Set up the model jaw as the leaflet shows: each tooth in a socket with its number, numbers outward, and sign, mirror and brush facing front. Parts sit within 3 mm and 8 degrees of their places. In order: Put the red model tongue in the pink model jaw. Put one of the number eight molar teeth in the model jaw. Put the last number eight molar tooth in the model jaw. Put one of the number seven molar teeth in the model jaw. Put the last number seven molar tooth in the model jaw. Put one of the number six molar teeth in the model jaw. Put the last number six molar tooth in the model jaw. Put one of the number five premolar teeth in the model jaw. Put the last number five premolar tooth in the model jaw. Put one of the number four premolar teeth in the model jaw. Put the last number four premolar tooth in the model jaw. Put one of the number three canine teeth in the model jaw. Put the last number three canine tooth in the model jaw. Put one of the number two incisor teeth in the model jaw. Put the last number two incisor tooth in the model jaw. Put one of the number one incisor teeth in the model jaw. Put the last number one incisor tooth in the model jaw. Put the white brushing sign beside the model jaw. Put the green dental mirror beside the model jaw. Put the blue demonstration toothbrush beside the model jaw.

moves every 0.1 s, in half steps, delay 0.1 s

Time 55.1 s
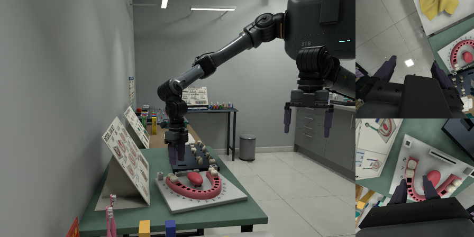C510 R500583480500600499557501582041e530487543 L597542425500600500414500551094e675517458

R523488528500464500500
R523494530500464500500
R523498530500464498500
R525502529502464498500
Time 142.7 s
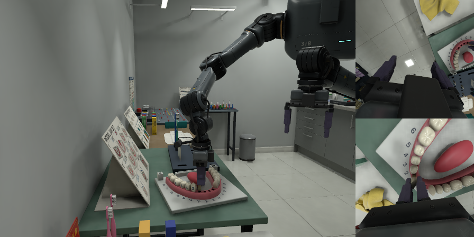C510 R521595453501600501518499598015e539490515 L597542425500600500414500551094e675517458

hold
hold
R500504500
R498510500
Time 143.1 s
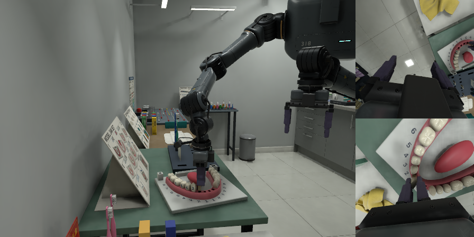C510 R521595453500600500518499598015e539490515 L597542425500600500414500551094e675517458

R500518500
R502524500
R500528500
R498528500
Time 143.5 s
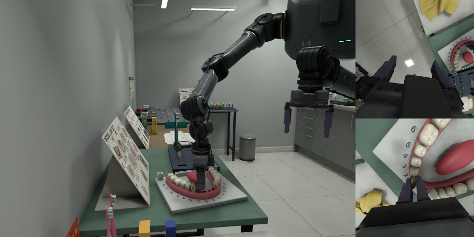C510 R521600453501600501518499598015e541492512 L597542425500600500414500551094e675517458

R498518500
hold
hold
R498502500500502500515
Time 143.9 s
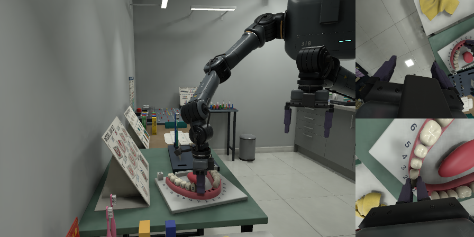C510 R521602453501600500518499598015e542493511 L597542425500600500414500551094e675517458

R498502500500502500513
hold
hold
hold
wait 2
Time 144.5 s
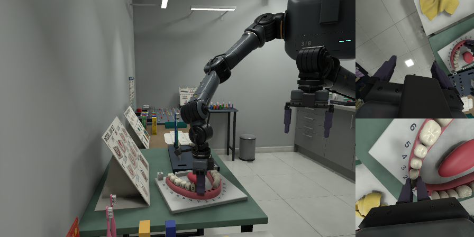C510 R521602453501600500519499598020e543493511 L597542425500600500414500551094e675517458

hold
hold
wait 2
R500470500
R500440502500498500500
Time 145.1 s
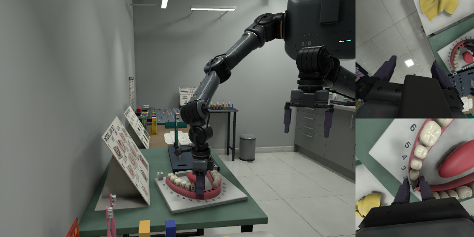C510 R521602453501600501519499598028e541492512 L597542425500600500414500551094e675517458

R496420511498488500500
R501416522500480500500e454460551
R502432543502472500500
R501452559500466498500
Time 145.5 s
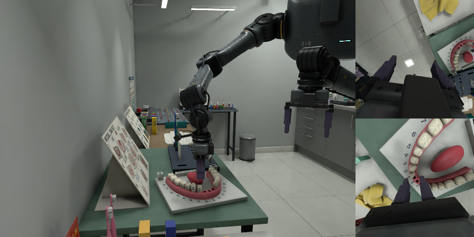C510 R521584457500600500508500600028e532484525 L597542425500600500414500551094e675517458

R503474575500464498500
R502488580502464500500
R502498580502464500500
R502504580500464498500
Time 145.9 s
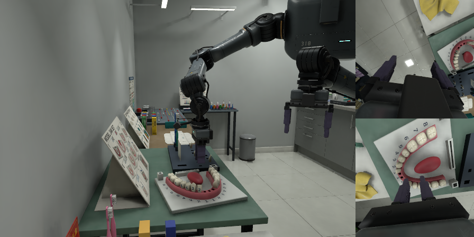C510 R521579473500600501480500598028e527479541 L597542425500600500414500551094e675517458

R502506582500464498500
R502506580500464500500
R500506580500464500500
R500508582500464500500
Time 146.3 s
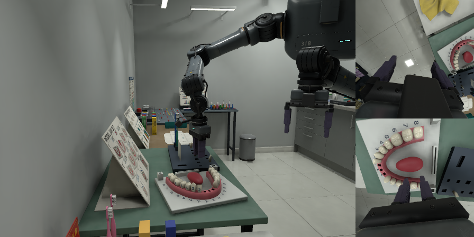C510 R522580491500600501454500589028e525473556 L597542425500600500414500551094e675517458

R502508582500464500500
R502506580500464498500
R502506580500464498500
R500506580500464500500
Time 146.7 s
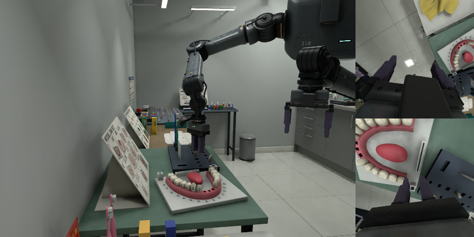C510 R522582510501600501431500572028e525465568 L597542425500600500414500550094e675517458

R502506582500464500500
R502506580500464500500
R500506580500464500500
R500506580498464500500
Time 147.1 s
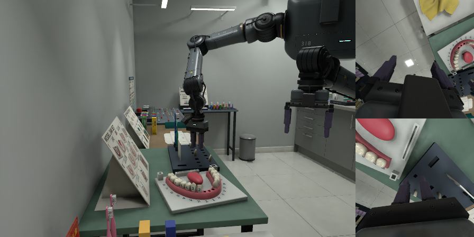C510 R522583528500600501413500549028e527456577 L597542425500600500414500551094e675517458

R502506582500464500500
R502506582500464500500
R502508580500464498500
R502512580500464498500
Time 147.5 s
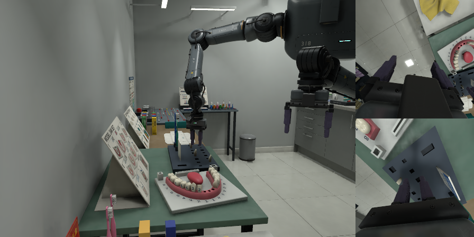C510 R523585546500600501403500523028e529449583 L597542425500600500414500551094e675517458

R501522576500466500500
R500534570500466500500
R501544549500470500500
R502546528498478500500
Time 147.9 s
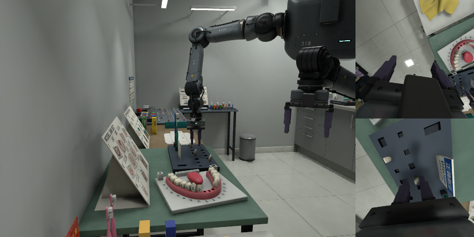C510 R523591562501600501400501496028e529450583 L597542425500600500414500551094e675517458

R501530512498488500500
R499510506
hold
R502500500
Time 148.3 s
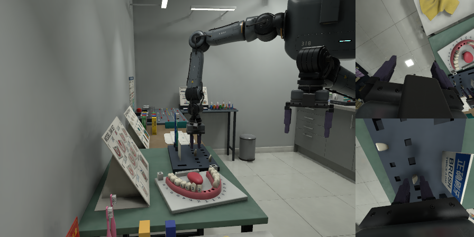C510 R523596565500600500401500489028e529453583 L597542425500600500414500551094e675517458

hold
hold
R500522498
R501542496
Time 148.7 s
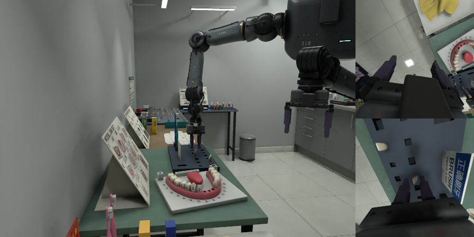C510 R523597565500600500401500489028e529455582 L597542425500600500414500551094e675517458

R503542497502500500500
R500530500502500502472
R498516500
R500506500
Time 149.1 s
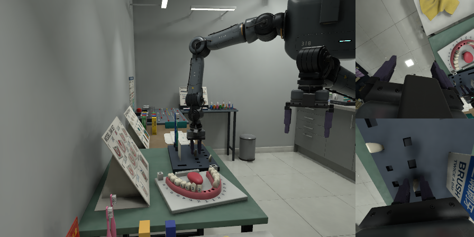C510 R523605564500600501401500489028e530462580 L597542425500600500414500551094e675517458

hold
hold
hold
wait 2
R500468500
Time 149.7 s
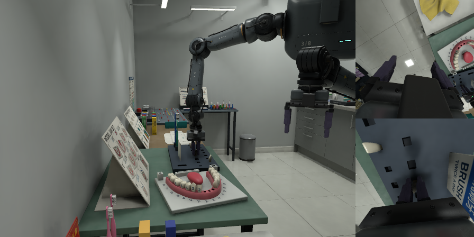C510 R523605564500600501401500489015e530462580 L597542425500600500414500551094e675517458

R499438496500502500500
R499440480500506498500
R500456457500510498500
R500470428500516500500
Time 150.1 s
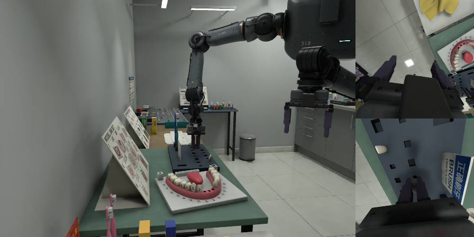C510 R523594561500600501400500492015e529452583 L597542425500600500414500551094e675517458

R498480408500520500500
R498486400500522500500
R497488398500522500500
R498490400502522500500
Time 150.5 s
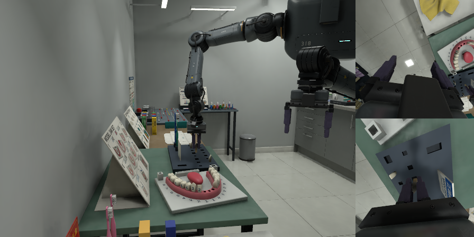C510 R523590541500600500400500508015e528457579 L597542425500600500414500550094e675517458

R498490400502522500500e490540457
R497488398500522500500
R497488396500522500500
R498488400500522500500
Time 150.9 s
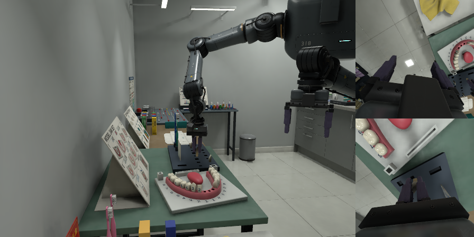C510 R522587518500600501403500525015e526466568 L597542425500600500414500551094e675517458

R500488400500522500500
R500488400500522500500
R499488398500522500500
R504488399500522500500
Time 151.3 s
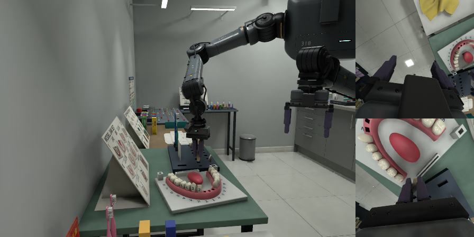C510 R522584495501600501409501541015e526475554 L597542425500600500414500551094e675517458

R508488400502522502500
R516488400500522502500
R525490402500522500500
R533496410500522500500
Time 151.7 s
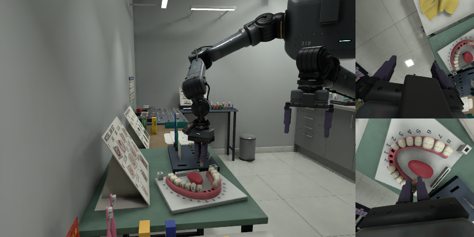C510 R524582473501600501417500556015e528482536 L597542425500600500414500550094e675517458

R537504418500520500500
R528526442500514500500
R516546470500508502500
R508558490
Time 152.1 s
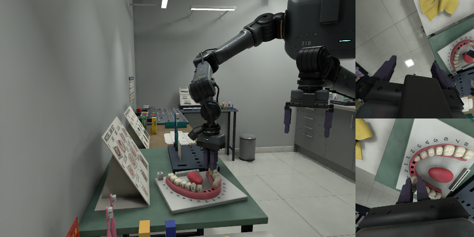C510 R531585457501600501426500567015e534487522 L597542425500600500414500550094e675517458

R502556498498502500500
R500534500
R498510500500500500500
hold
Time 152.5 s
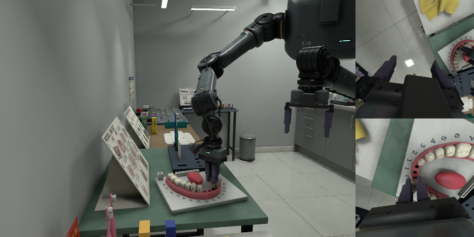C510 R531595457501600501427500568015e537490520 L597542425500600500414500551094e675517458

hold
R502504500
R502512500
R502520500
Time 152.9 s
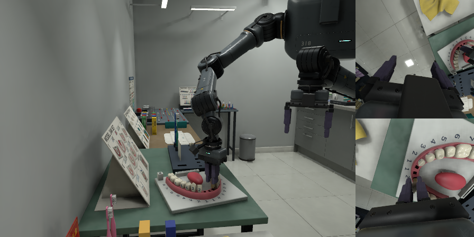C510 R531596456501600501427500568015e537491520 L597542425500600500414500551094e675517458

R500524502
R500528500
R500526500
R500516500
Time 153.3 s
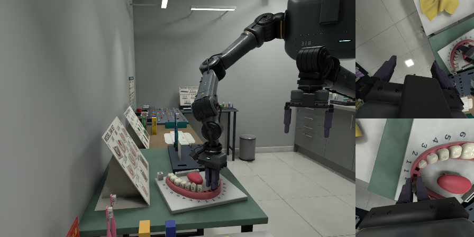C510 R531601456501600501426500568015e540493517 L597542425500600500414500551094e675517458

hold
hold
R500500500500500500514
R500500500500500500513
hold
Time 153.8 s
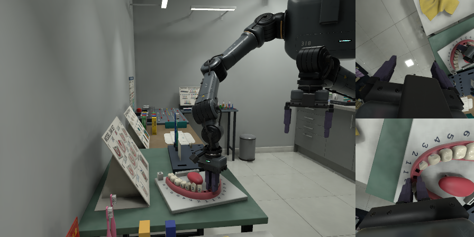C510 R531602456501600501426500568015e540493517 L597542425500600500414500551094e675517458

hold
hold
hold
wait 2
R500472500
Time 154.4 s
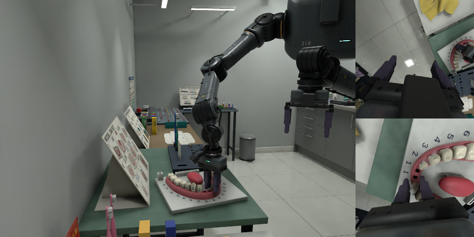C510 R531602456501600501426500568028e540493517 L597542425500600500414500551094e675517458

R500440502
R497426513500498500500
R500430529500494500500
R505448558500488500500
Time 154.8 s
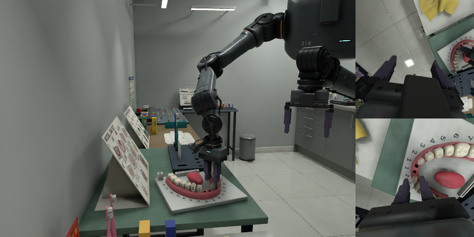C510 R531590458501600501426500567028e533487526 L597542425500600500414500551094e675517458

R507470587500484500500
R509490603502484498500
R509502605502484498500
R507506603500482500500e484462584
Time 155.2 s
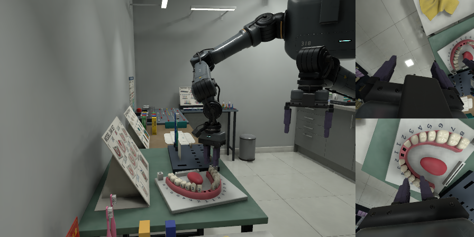C510 R533584478501600501418500558028e528481545 L597542425500600500414500551094e675517458

R504508606500482500500
R500508607500482498500
R497508605500484498500
R493506604500484500500
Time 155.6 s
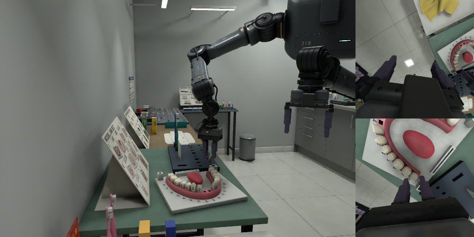C510 R534585501500600501411500546028e526472563 L597542425500600500414500551094e675517458

R491506605500482500500
R487508604500482500500
R485508604500484500500
R484508602500484498500
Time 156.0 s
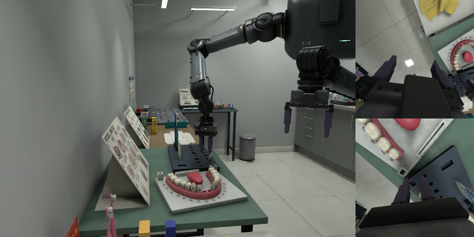C510 R531587525500600501406500534028e527460575 L597542425500600500414500551094e675517458

R482508602500482498500
R483506604498482500500
R484506602498484500500
R482508602500484500500
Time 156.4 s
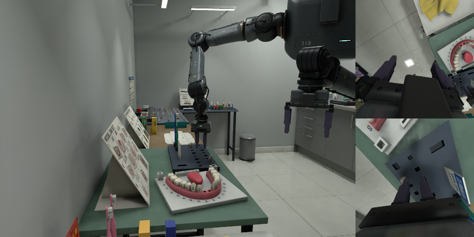C510 R528589548500600501402500521028e529451582 L597542425500600500414500551094e675517458

R482508602500484500500
R483506604500482500500
R483506604500482500500
R485508604500484500500
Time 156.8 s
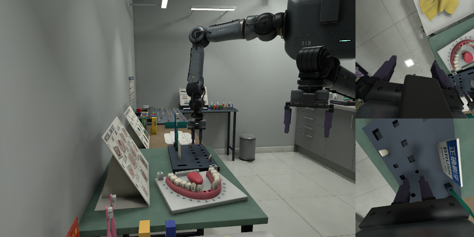C510 R524590571501600501400500507028e530446585 L597542425500600500414500551094e675517458

R484508602498484500500
R484508602498484500500
R483510598500484500500
R487520577500486502500
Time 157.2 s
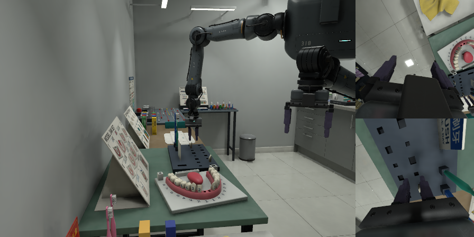C510 R521592594501600500400501495028e531448586 L597542425500600500414500551094e675517458

R493526551500492502500
R498518525500496500500
hold
hold
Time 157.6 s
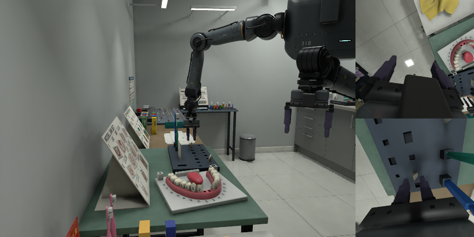C510 R519596604500600500401500488028e531453586 L597542425500600500414500550094e675517458

hold
R500522500
R498542500
R502544498500502500500
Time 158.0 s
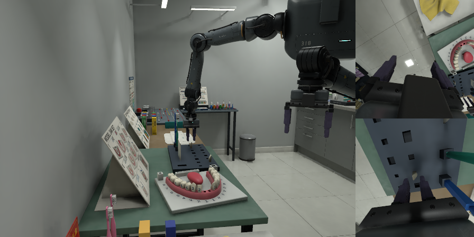C510 R519599604500600500401500489028e532458586 L597542425500600500414500551094e675517458

R500532498502502502472
R498518500
R498508500500500500500
hold
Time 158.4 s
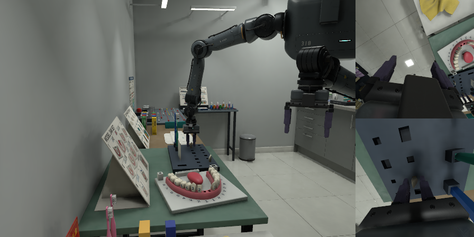C510 R519606604500600501401500489023e533463585 L597542425500600500414500551094e675517458

hold
hold
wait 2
R500468500
R501436496
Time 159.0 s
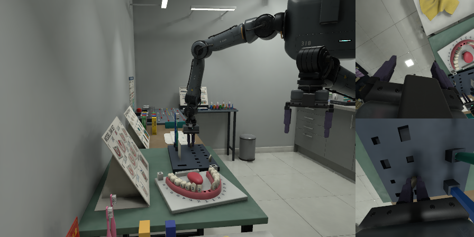C510 R519605604500600501401500489014e532460585 L597542425500600500414500551094e675517458

R499432480500508500500
R502446456500516498500
R506466427500524498500
R505482405500530500500
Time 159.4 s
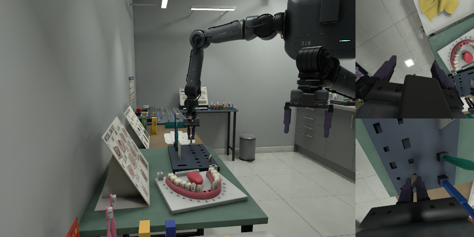C510 R519591597500600501400500498014e530446586 L597542425500600500414500550094e675517458

R507494394500530500500
R506498392500530498500
R506500392500530498500
R506500392500530500500
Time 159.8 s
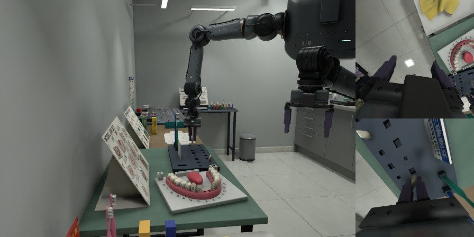C510 R520590573500600500402500522014e530446585 L597542425500600500414500550094e675517458

R507500394500532500500
R505500394500532500500
R505500394500530500500
R507502394500530500500
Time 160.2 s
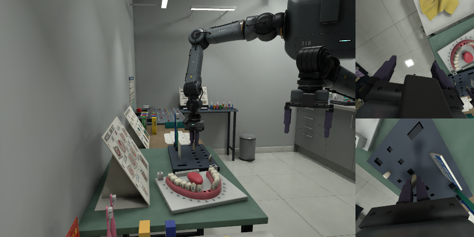C510 R521590549500600500411500545014e528453581 L597542425500600500414500551094e675517458

R506502392502532500500
R506500392502530500500e490548455
R504498392500530500500
R504498392500532500500
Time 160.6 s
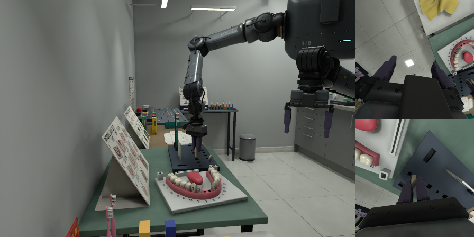C510 R523590525501600501424500565014e526464572 L597542425500600500414500551094e675517458

R507502396500532500500
R506502392500530500500
R504500392500530500500
R504498392500530502500
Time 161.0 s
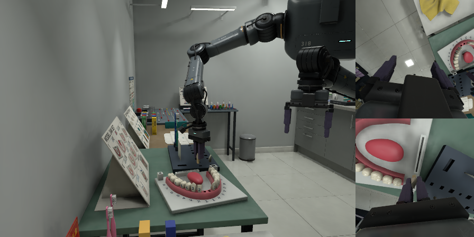C510 R524590501501600500442501581014e526476557 L597542425500600500414500551094e675517458

R507500394500530502500
R507500394500532500500
R506500392500532500500
R505500394500530500500
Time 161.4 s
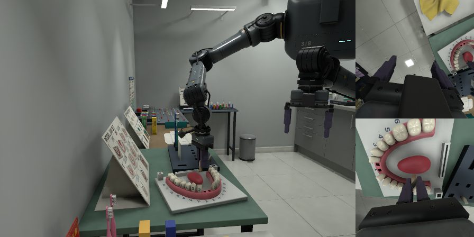C510 R525590477501600500463500593014e530485538 L597542425500600500414500550094e675517458

R505504398500528500500
R506510408500526502500
R504522436500518502500
R501530467500510500500
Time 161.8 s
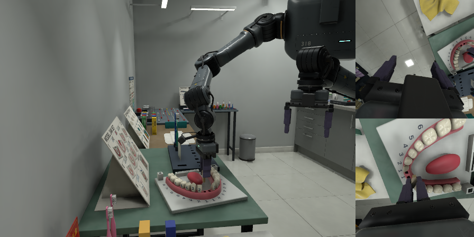C510 R526591456501600500483500599014e536489519 L597542425500600500414500551094e675517458

R500522490
R500508498
hold
hold
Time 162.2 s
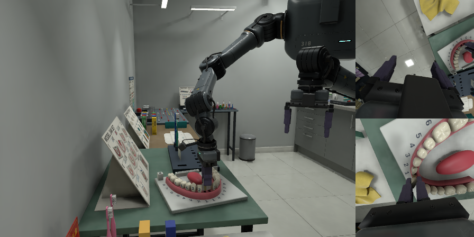C510 R526595453501600500486500599014e538491516 L597542425500600500414500551094e675517458

R500504500
R500512502
R500520502
R500524500
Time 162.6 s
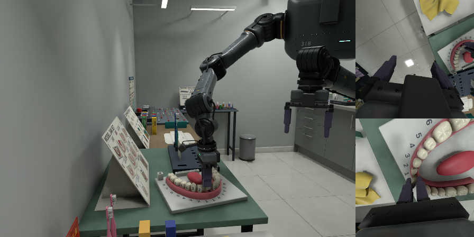C510 R526598454501600500486500599014e539491516 L597542425500600500414500551094e675517458

R500528500
R500528500
R500516500
R500504500
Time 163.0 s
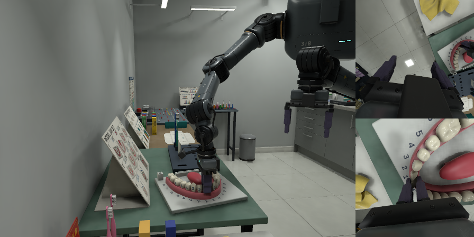C510 R526603454501600500486500599014e542493513 L597542425500600500414500551094e675517458

hold
hold
R500502500500500500514
R500502500500500500513
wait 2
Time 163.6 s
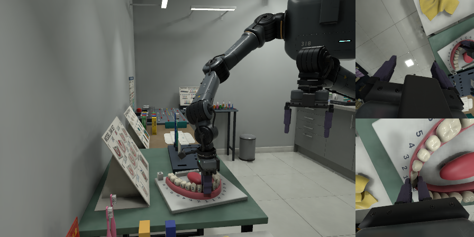C510 R526603454501600500486500599028e542493513 L597542425500600500414500550094e675517458

hold
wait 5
R500472500
R500442500
R497426507497492503500
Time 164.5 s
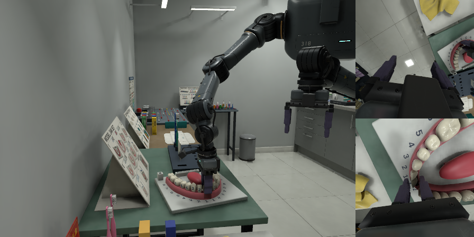C510 R526599453501600500486500599027e539491516 L597542425500600500414500550094e675517458

R500422516493484506500
R502436534490476509500
R505456548488470509500
R510476561488468509500
